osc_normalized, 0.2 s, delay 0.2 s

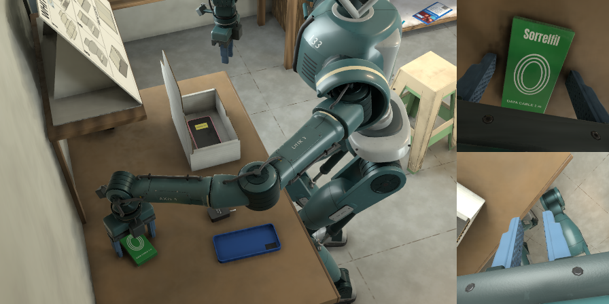R 349 -149 128, -1 0 -100, -34 -94 1, 24. L 566 434 13, 1 1 -100, -79 -62 -1, 83. Base. Camera 290 1208 1184, 3 -67 -74, -100 -2 -3

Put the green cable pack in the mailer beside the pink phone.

[0.000, 0.000, 0.000, 0.000, 0.000, 0.000, 0.56, 0.000, 0.000, 0.000, 0.000, 0.000, 0.000, 0.08, 0.000, 0.000, 0.000]
